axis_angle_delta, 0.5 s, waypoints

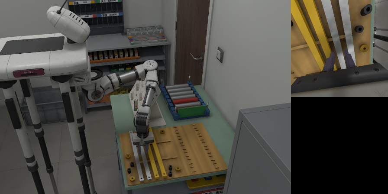R 478 -253 54, 0 0 -100, -100 0 0, 30. Base. Camera 293 -1411 1169, 15 83 -54, 98 -18 -2

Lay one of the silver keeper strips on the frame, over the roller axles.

position: 0.1 0.0 -2.3; rotation: 0.06 -0.89 -0.46 0.1
base: 0.0 0.0 0.0
